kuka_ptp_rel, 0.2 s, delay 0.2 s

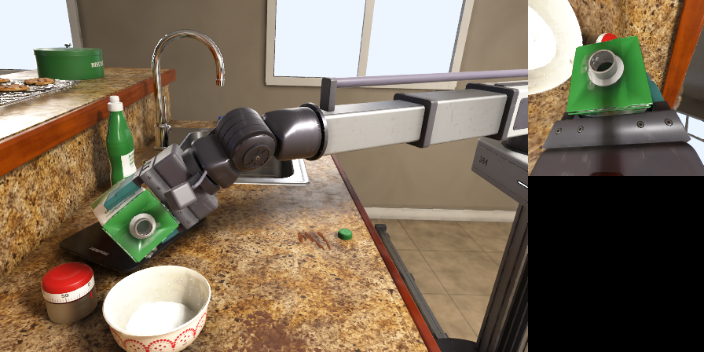R joints -28 183 181 -22 -38 -61, 873 387 1035, 80 16 -57, 57 8 82, 66. Torso joints 670. Camera 704 834 1278, -1 -93 -37, -100 0 2

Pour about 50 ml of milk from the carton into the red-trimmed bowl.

GRIP(58.2)
